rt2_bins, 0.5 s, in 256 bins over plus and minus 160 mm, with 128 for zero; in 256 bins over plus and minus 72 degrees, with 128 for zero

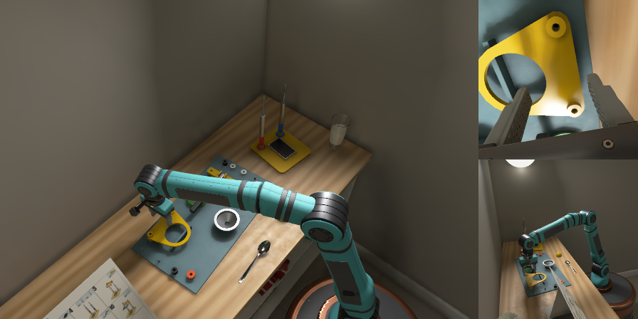R 625 516 91, 1 0 -100, 89 45 0, 62. Base. Camera -181 640 1347, 56 -31 -77, -49 -87 0

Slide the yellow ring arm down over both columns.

0 131 129 95 128 128 128 111 128 128 128
